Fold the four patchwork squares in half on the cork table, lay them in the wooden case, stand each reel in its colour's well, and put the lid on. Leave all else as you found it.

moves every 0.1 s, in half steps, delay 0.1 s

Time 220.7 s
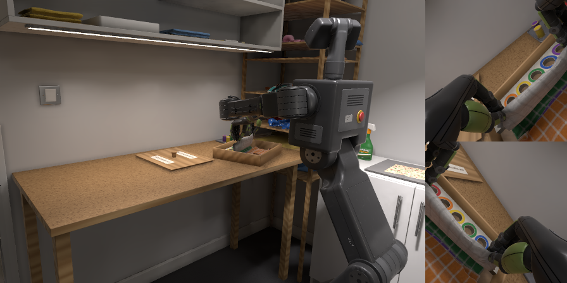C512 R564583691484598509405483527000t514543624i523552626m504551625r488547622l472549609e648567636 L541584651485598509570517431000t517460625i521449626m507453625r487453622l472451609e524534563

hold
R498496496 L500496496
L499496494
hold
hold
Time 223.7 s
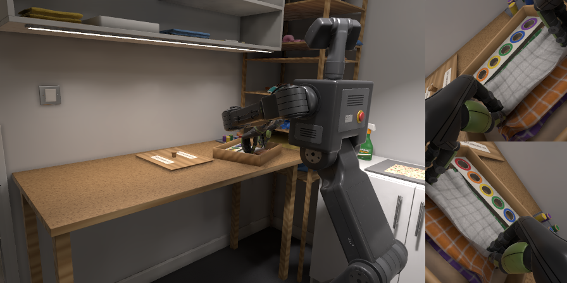C512 R580599682500600500404500528000t514543624i523552626m504551625r488547622l472549609e660571632 L557600642500600500572500430000t517459625i521449626m508453625r487453622l472451609e528545563

L499498497
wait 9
Li497520491
R499496497t505529485i496481492m501492496r500502500l500502500 L499496497t502469484i498519491m497507496r500498500l500498501
Rt503511494i498494497m501501498r499507500l499508501 Lt499486493i499506497m497499499r500493500l500493501
R499494497t501493500i498506499m500510500r500514500l499515501 L498494496t498505498i499491500m498488500r500486500l500486501
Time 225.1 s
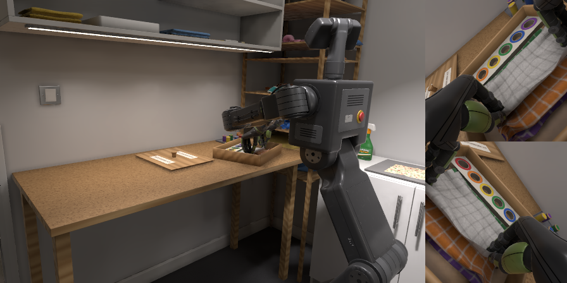C512 R580599682500600500404500528000t514543624i523552626m504552625r488548622l472550609e660571632 L557600642500600500572500430000t517459625i522449626m505453625r487452622l472450609e528545563

R499494497499502502500t501487500i498512499m500512500r500511500l500515500 Lt498511500i500488501r500489500l499486500
R499494497t503486501i499515499m500512501r501507499 L499494497t498513500i500485500m500485500r501493499l500489500
Rm500505501r500506500l501505499 Lt499510501i500492499m499491500r500494500l501494499
Rt500497500i500504500m500501500 L500496496t500503501i500498499m499495501
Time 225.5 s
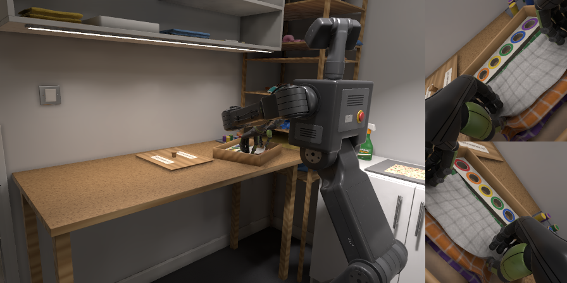C512 R580598682500600500404500528018t515531624i521563625m504564625r488560621l472565610e660571632 L557599642500600500572500430017t515469624i521436626m505439625r488440621l472435610e527545563

R499496497i500499500
Lt500499500r500499500
Li500501500
hold
R502492497t500494500i500506500m500506500r500506500l500506500 L499492497t500506500i500494500m500494500r500494500l500494500
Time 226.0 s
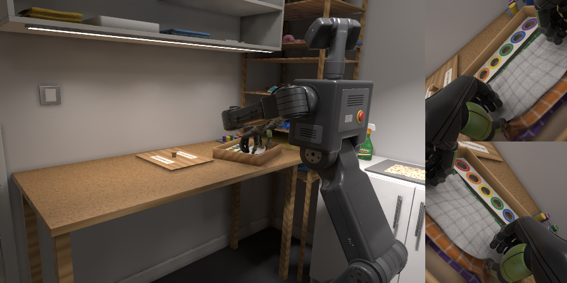C512 R580598682500600500404500528019t515530624i521564625m504564625r487564622l472566609e660571632 L557599642500600500572500430019t515470624i521436625m504436626r487436622l473433609e527545563

R502480497 L499482497i500494500
R498468499 L498468499
R496456500501498498500 L496456500501498498500
R489450502 L489450502
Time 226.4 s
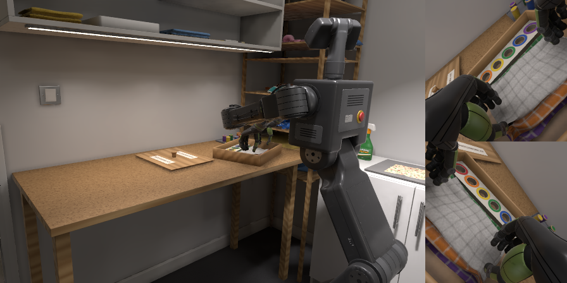C512 R580594682500600500404500528031t515524624i521570625m504570625r487570622l472572609e660570633 L557594642500600500572500430031t515476624i521430625m504430626r487430622l473428609e527543563

R479452508 L478454505500500500500e491470504
R470458510 L470458510
R464462513 L465462514
R463464514 L463464514
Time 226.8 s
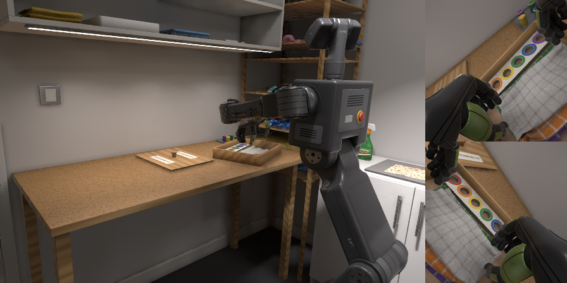C512 R575584684500600500404500528031t515524624i521570625m504570625r487570622l472572609e654566637 L551585644500600500572500431031t515476624i521430625m504430626r487430622l473428609e525537563

R463464514500500500500 L463464514
R466468512 L466468512
R474476507 L476476508
R485484505 L483482504
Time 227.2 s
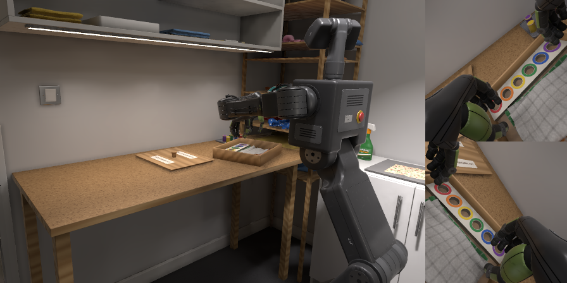C512 R567578688501600500404501528031t515524624i521570625m504570625r487570622l472572609e645560640 L544578648501600500572500431031t515476624i521430625m504430626r487430622l473428609e523533563

R494490501 L493490500
hold
hold
hold
L499498497
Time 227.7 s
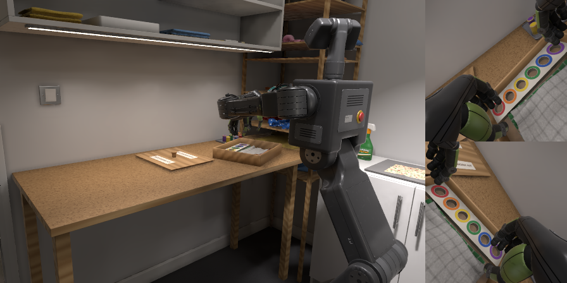C512 R566576689501600500404501528031t515524624i521570625m504570625r487570622l472572609e642558641 L542577649500600500572500431031t515476624i521430625m504430626r487430622l473428609e523532563

hold
B505498507
B514494521
B525489538
B535485552
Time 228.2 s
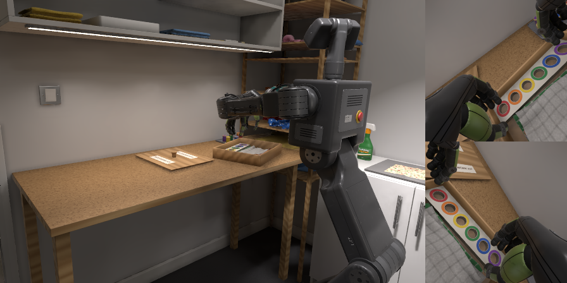C512 R558575690500600501403500523031t515524624i521570625m504570625r487570622l472572609e638558644 L537576648500600501575500434031t515476624i521430625m504430626r487430622l473428609e521532563

B542483562
B544483565
B542483564
B537485557
